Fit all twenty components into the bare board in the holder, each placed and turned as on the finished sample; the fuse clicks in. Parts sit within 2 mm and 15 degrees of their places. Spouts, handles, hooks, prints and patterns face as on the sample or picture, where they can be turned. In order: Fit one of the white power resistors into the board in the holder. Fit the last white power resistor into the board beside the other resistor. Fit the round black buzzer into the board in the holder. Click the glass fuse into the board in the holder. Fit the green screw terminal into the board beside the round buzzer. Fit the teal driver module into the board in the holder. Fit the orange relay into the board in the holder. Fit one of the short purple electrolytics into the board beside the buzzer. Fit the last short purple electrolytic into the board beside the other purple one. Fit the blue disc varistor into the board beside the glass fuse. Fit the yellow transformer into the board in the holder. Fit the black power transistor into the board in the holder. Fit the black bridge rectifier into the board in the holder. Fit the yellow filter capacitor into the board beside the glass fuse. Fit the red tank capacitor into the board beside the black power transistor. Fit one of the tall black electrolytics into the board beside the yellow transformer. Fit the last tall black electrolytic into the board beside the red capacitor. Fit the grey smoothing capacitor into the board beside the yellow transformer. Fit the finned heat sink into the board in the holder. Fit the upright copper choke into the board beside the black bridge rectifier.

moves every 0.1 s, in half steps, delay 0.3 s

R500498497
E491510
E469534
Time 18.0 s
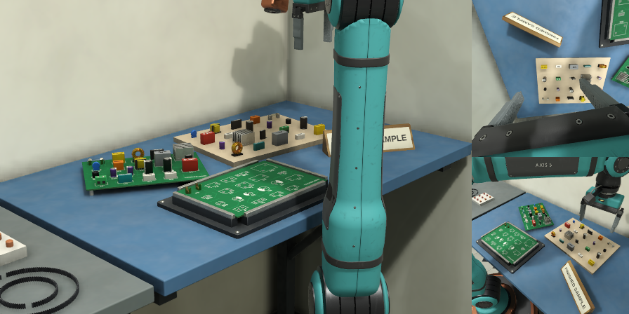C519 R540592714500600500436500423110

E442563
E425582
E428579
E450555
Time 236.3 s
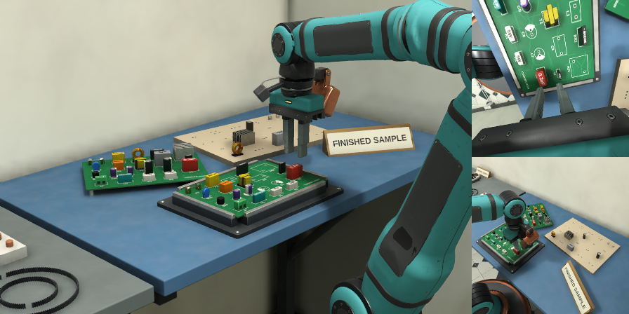C519 R525634642500600500430500572026

R521500658501506499500
R522500658501506499500
R523500656501506499500
R521498656501506499500
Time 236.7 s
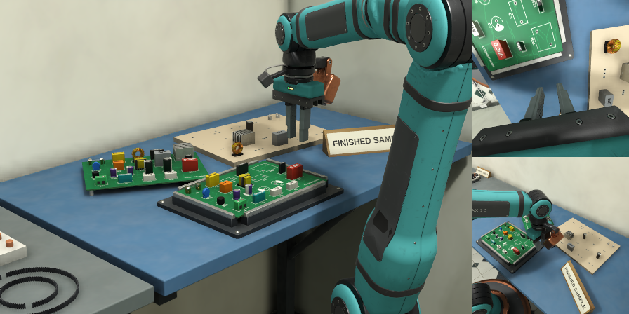C519 R528633667500600499433500574026

R521500655501506501500
R521502656502506501500
R521506654503506500500
R520514647501506498500
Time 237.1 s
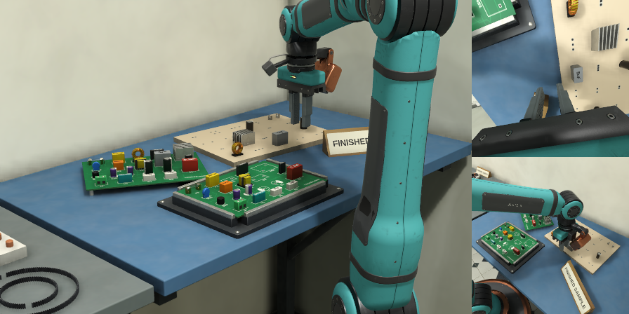C519 R532634694500600499435501576026

R518522636
R514526607501504498500
R510524577
R505514542503502500500
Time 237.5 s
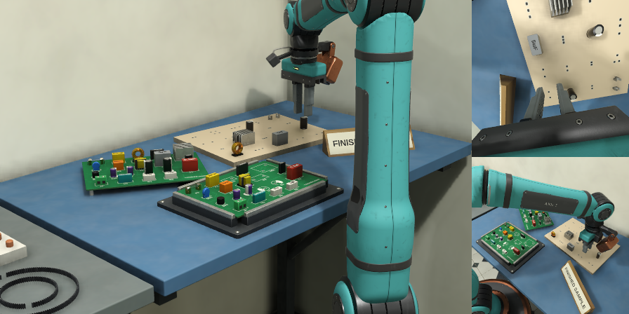C519 R535636720500600499438501578026

R502506517
R500500503
hold
hold
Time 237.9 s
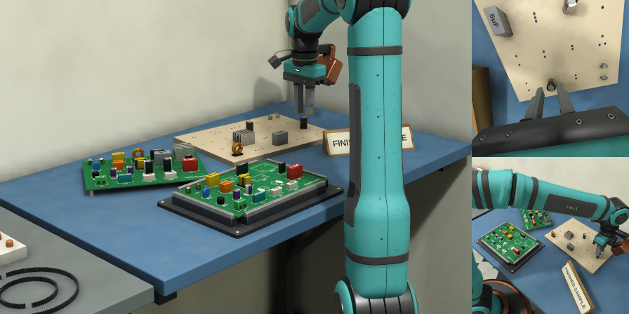C519 R537639731500600500439501579026

hold
hold
R500496497
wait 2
R501506496
R501514496
R500518497
R500518497
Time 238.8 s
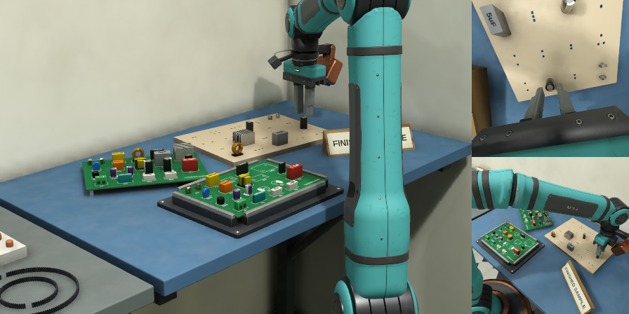C519 R537640731500600500439500579026

R500516497
R500512497
R500508497
R500504497
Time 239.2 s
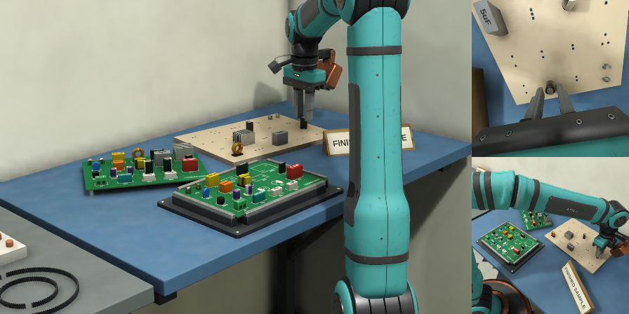C519 R537643730500600500439500579026

hold
hold
R500498497500500500487
hold
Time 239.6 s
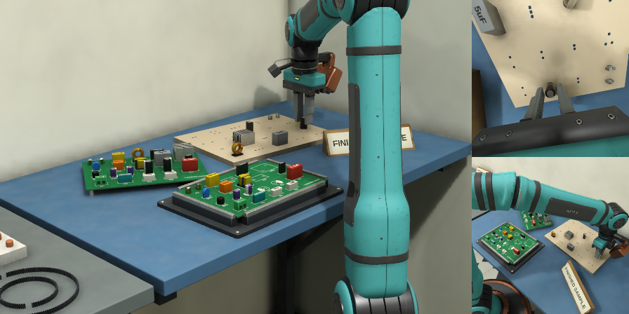C519 R536645730500600500439500579026

hold
hold
hold
R501498498500500500494
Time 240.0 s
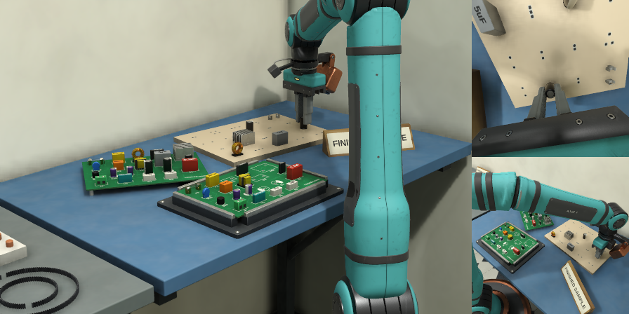C519 R536645730500600500439500579017

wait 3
R500490497
R500482497
R500462497
R499446494500498500500
R496436479500486500500
R490434457500466500500
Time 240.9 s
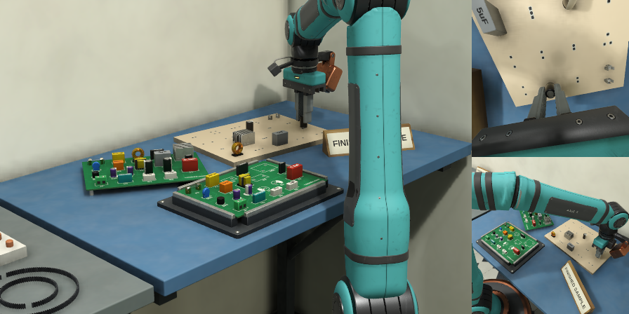C519 R536643730500600500439500579017

R480448422500438500500
R473464389500412500500
R467480362500392500500
R464490348498380501500
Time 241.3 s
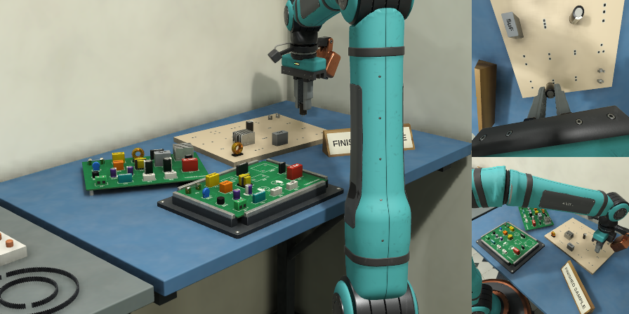C519 R535632724501600500426501567017

R461496342499372503500
R460498341499370502500
R461498338498370502500
R461498337498370500500
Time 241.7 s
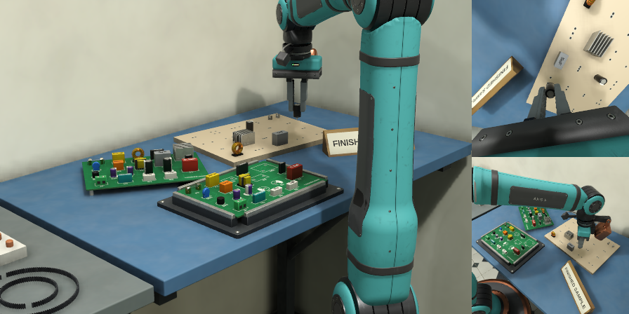C519 R529630700501600500400501505017

R461498338498370499500
R460498340499370502500
R461498339499370501500
R460498339498370501500
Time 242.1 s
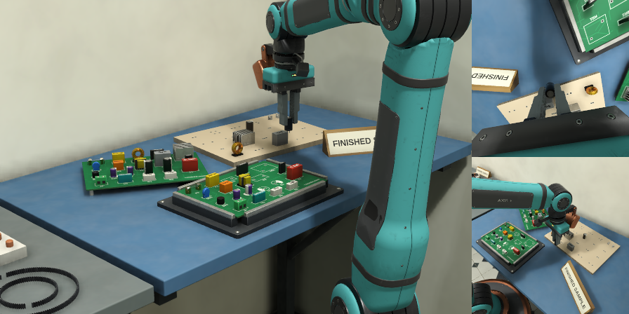C519 R523630676501600500419501441017

R463500342498372501500
R463500346496374501500
R466502356496382500500
R468504365496392502500
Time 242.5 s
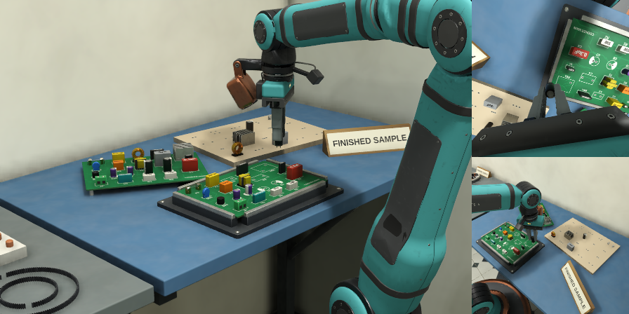C519 R516630649501600501484501401017

R474506387498410501500
R480504414497430501500
R485504447497456501500
hold
